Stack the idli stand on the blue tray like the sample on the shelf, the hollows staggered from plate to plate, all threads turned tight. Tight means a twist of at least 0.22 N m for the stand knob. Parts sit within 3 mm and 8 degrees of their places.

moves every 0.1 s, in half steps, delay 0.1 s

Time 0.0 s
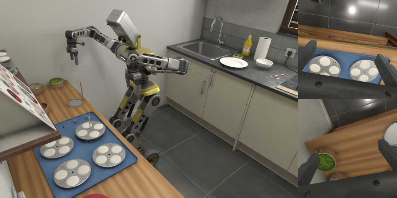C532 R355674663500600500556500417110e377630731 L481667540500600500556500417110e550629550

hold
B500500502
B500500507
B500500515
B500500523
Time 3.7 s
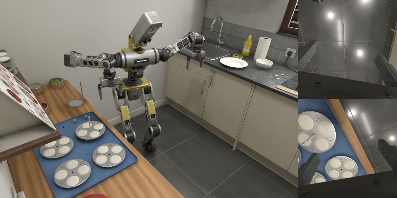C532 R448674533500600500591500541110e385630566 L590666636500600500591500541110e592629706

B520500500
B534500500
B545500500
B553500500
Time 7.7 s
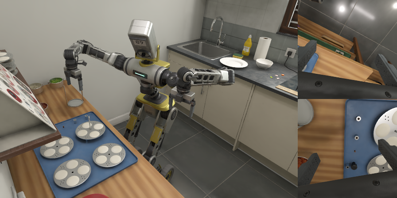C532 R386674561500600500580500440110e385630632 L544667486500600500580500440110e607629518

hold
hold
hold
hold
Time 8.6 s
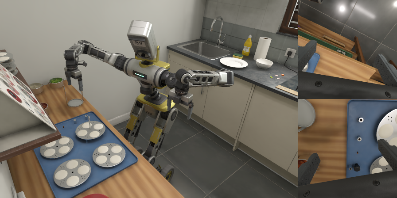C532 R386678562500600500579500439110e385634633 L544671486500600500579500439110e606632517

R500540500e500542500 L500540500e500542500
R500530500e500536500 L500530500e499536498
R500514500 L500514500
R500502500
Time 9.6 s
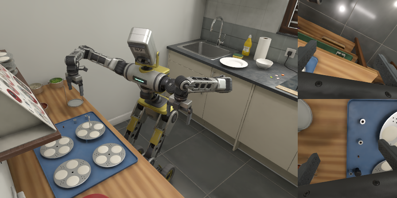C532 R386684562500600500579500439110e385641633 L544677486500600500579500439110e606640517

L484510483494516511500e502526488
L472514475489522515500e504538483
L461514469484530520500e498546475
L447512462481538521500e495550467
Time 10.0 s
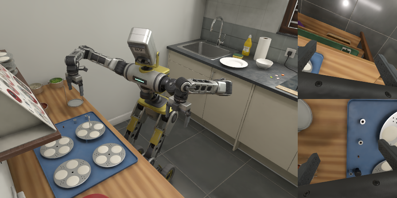C532 R386685562500600500579500439110e385641633 L539680481490599495570503429110e607647513

L434508458475546524500e488552462
L424504459470550521500e481550456
L414494461465554519500e473542451
L408486468461554516500
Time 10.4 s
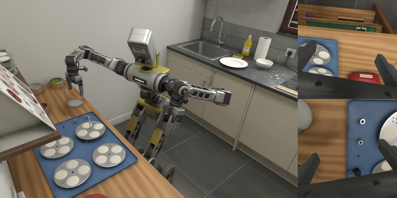C532 R386684562500600500579500439110e385641633 L524681473470594483541496409110e602658503

L406478473459554515500
Re500502500 L407472481459552511500e459514455
L415468489460546508500e459504459
L419464493459542506500e459498465
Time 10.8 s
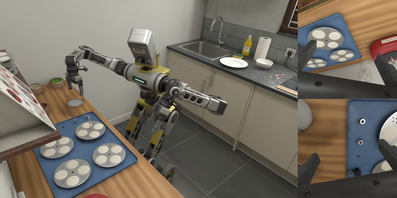C532 R386684562500600500579500439110e385642633 L505676467453584472505471404110e593661493

L436472499467534503500e467494475
L459480500477522503500e481494486
L477488501487512501500e490496491
L490494502494506501500
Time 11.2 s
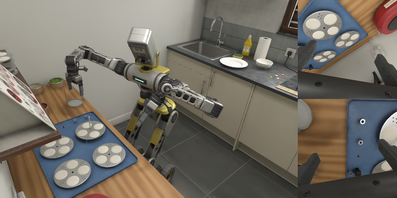C532 R386685562500600500579500439110e385642633 L492671467444575466485451414110e588660489

hold
hold
hold
R500508496496520500460 L495508498497506497460
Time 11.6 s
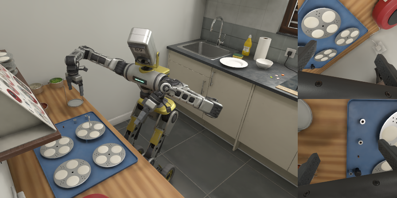C532 R386684562500600500579500439110e385642633 L491670467443575466484449416110e588660489

R500516489491542499460 L490516496491514493460
R497524484488560497460e501506513 L484524494483522490460
R498530481485574496474e502508514 L480530493477530486476
R498530481483580496500e501512513 L478536494474534485500
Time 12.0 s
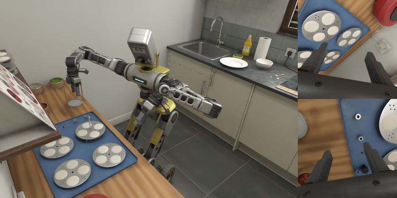C532 R385688559500600493553494416046e385643635 L489674466443575466470443424053e586661487

R498532479483582496500e499516513 L475538493473536483500
R498532479482582494500e500512511 L475538491471536484500
R496532480482582494500e500510511 L475538491471536484500
R496530480482582493500e499510509 L476538491473536483500
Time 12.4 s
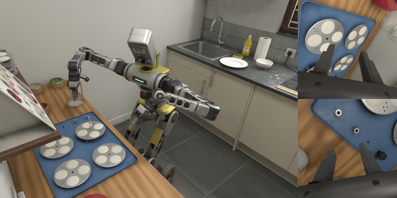C532 R385696555496598481495481402044e385646637 L483683464443575466445435448046e583664485

R498532481481580491500e499510503 L475538491473536483500
R497534482478580490500e500510504 L474540489471538484500
R496534480478580490500 L475540491471538484500
R496534480477580486500 L473542492471536484500
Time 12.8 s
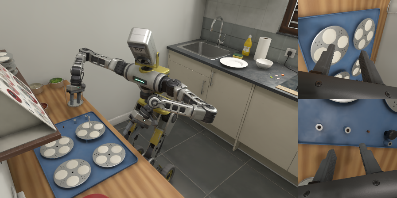C532 R384703551488595472439470426044e385648638 L478691462443575467426435481046e579666483

R497534477474578485500 L472542490471536484500
R497534477471578484500 L472544490471536484500
R497536477470576480500 L472544490471536484500
R496538480469574478500 L475546491472536481500
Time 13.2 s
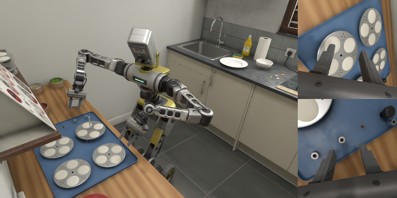C532 R383710546479591463407470479044e384651636 L472701460443575466418445515046e574669481

R497538482467574479500e496510491 L475544491473536483500
R497536484467574479500 L480544493474534485500
R496536486469572478500 L485540496477530486500
R497532493472560481500 L490530498483524490500
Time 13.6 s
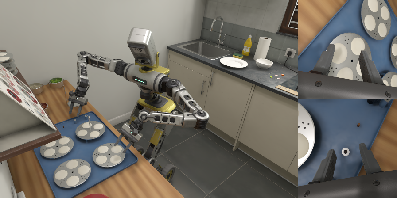C532 R383719542471585456408487537044e382654634 L467711459444575466420461547046e569672479

R497522497479544487500 L497522497489516494500
R497510499491524493500 L500512500494508496500
L500504500497502499500
hold
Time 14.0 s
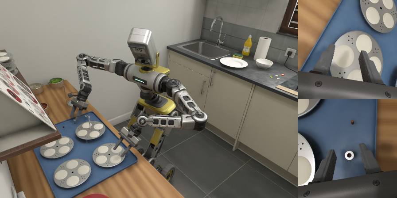C532 R382723541465582455421500561044e382656632 L466715458443575466424469557046e569673479

R500500500500500500500
hold
R500504500
R500518500
R500534500
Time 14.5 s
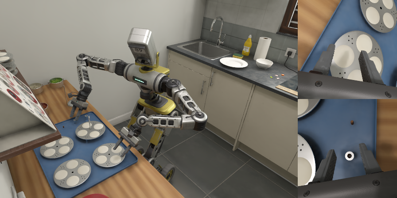C532 R382723541465582455421500561044e382657632 L466715458443575466424469557046e569673479

R500538500
R501534502
R501520502
R498508501
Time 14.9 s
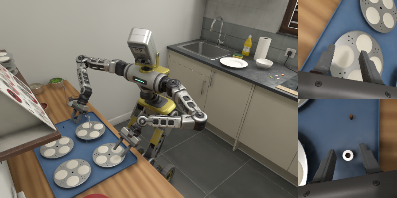C532 R382731541465582455421500561044e381659630 L466714458443575466424469557046e569673479

hold
R500500500500500500465
hold
hold
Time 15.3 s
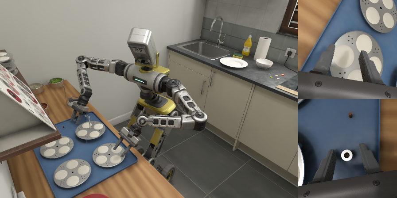C532 R382731541465582455421500561027e381660630 L466714458443575466424469557046e569673479

hold
R500496500e500494500
R500478500e502486504
R504454498e503482507
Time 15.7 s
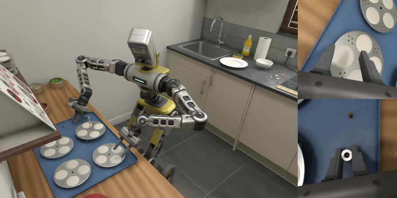C532 R382730541465582455421500561016e381658630 L466714458443575466424469557046e569673479

R512432488e502476504
R527420477e500468485
R544416466e499462461
R554418458e499454446
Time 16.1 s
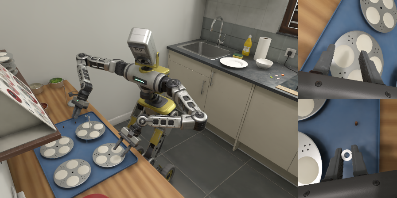C532 R386715538465582455421500561016e382652627 L466715458443575466424469557046e569673479

R558424453
R563428449
R567432448
R568442445e520450420 L500500500
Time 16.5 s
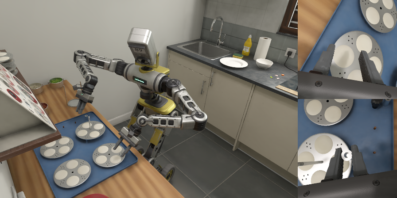C532 R399699527465582455421500561016e383641612 L466714458443575466424469557046e569673479

R567466448e523460421
R558490453e523476427
R538510471
R516520487
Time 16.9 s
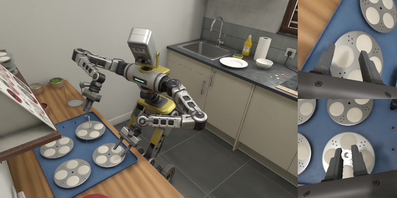C532 R413693517465582455421500561016e388635596 L466715458443575466424469557046e569673479

R503516497
hold
hold
R500500500
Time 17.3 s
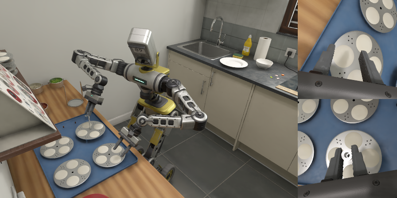C532 R414695516465582455421500561016e388636595 L466714458443575466424469557046e569673479

hold
R500502500
R500504500
R500508500
R500512500
R500526500
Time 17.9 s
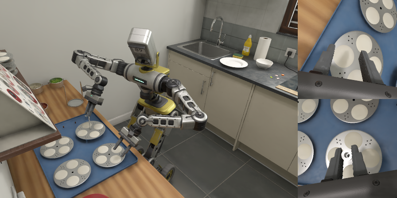C532 R414697516465582455421500561016e387637595 L466714458443575466424469557046e569673479

R502542499
R502558499
R500570500e495530483
R500576500e495534483
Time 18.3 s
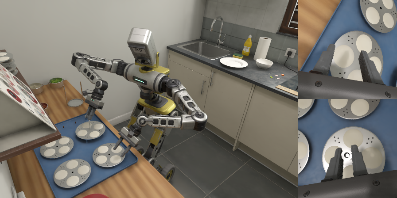C532 R414707516465582455421500561016e387643592 L466714458443575466424469557046e569673479

R500572500e498534481
R500558500e498532486
R500540500e500522489
R501522502e498514496
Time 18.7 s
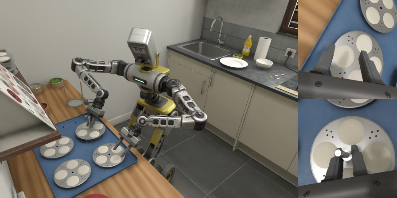C532 R414721516465582455421500561016e386649588 L466714458443575466424469557046e569673479

hold
hold
hold
R500498500500500500530
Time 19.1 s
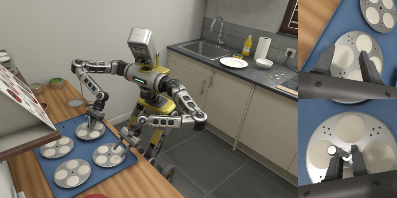C532 R414723516465582455421500561016e386650588 L466714458443575466424469557046e569673479

hold
R500500500
hold
R501498502
R507480512 L500506500
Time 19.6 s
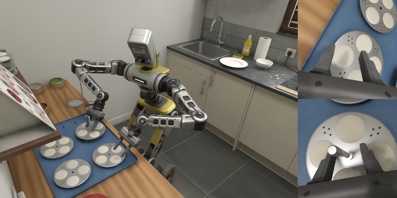C532 R414723516465582455421500561046e386650588 L466714458443575466424469557046e569673479

R515458520 L498514501
R518434521497500499500 L498520501
R513418516497500497500e502454530 L497522499
R509406507496500495500e503450533 L498520501
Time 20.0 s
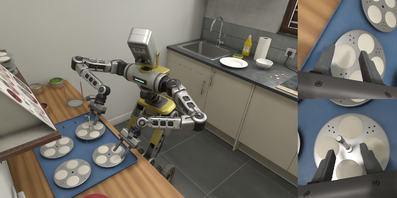C532 R417709520466582453421502561046e386643593 L465718458443575466424469557046e569674479

R507402495492500492500e507456532 L498514501
R512408477490500491500 L499508498
R521424456489500489500
R530470433488500488500
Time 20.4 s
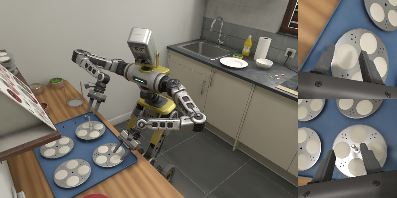C532 R420690516471580448421511560046e388635597 L465720458443575466424469557046e568675479

R535518420488502488500
R535550420490502491500e519526427
R534562427491500493500e520532430
R531568430491500493500e520542435
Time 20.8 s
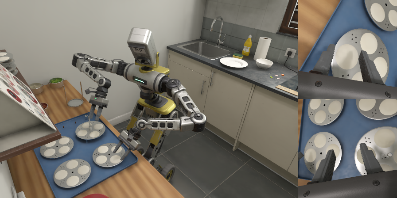C532 R428697499477578442423521560046e392640582 L465720458443575466424469557046e568675479

R530574433492500492500e522550439
R529576435493500494500e525554441
R527574441493500494500e527554447
R521566456493498494500
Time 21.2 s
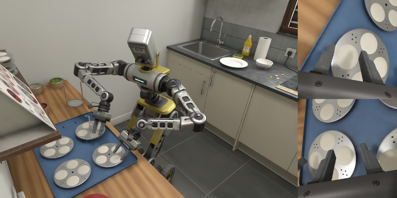C532 R434713485480576438424528559046e397651569 L465720458443575466424469557046e568675479

R512552473494498496500
R506530489
R501512497
R500502500
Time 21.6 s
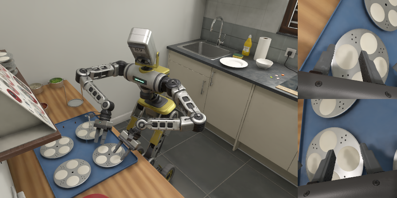C532 R436720481482575436424531558046e399657566 L465720458443575466424469557046e568675479

hold
R500504500 L500504500
R500522500 L499522503
R502542499 L499540503
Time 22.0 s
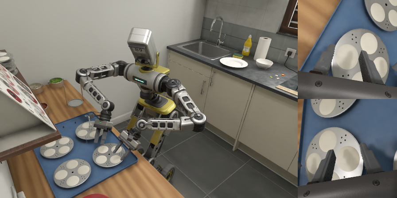C532 R435722481482575436424531558046e399658566 L465722458443575466424469557046e568676479

R505544496 L497542503
R508532494e512518486 L493532505
R511518491e513506486 L487518510
R515504489 L484504513
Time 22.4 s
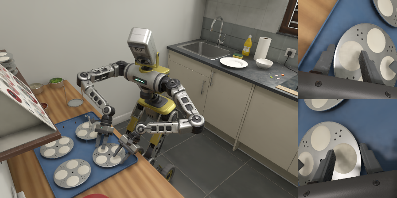C532 R437729480482575436424531558047e401662564 L464729459443575466424469557046e566679479

R512484493 L489484511
R510462493499496498500 L489462511501500502500
R508434494497492497500 L488436514501498502500
R505414496497490497500e489450515 L488418518502496504500e492466491
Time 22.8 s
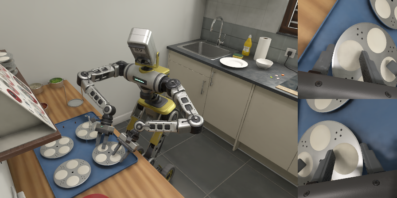C532 R437723479482575437424530557048e400658564 L463722460446576463422471555048e565677478

R502406499497488499500e488442523 L487408525502494504500
R497404503499486498500e483448531 L485406530502492504500
R489410511498480496500e474454546 L476410541503488503500
R480418519497476497500e468462557 L469418555503484503500
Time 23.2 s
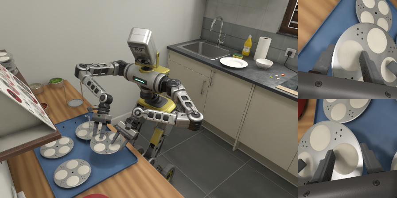C532 R434704481487576436419529550048e396647572 L462704464449576458417470547048e560670476

R468436533497472497500e461476571 L459436572502480504500
R460454543498470496500e457490582 L450456582502478504500
R454470550498470496500e457502588 L443470590502478504500
R454478555497472497500e462510590 L439478591502478504500
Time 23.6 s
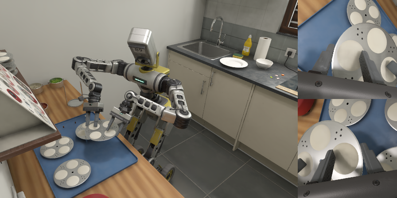C532 R423694491499576435411529534048e387644589 L454694479458576450410471531048e539665473

R455484558497474497500e469516590 L437484592502480504500
R456488560498474494500e475518589 L438490594502482504500e375462534
R456492560498474496500 L438492594500482504500e384434543
R459494561498476496500 L436492590500482504500e393424554
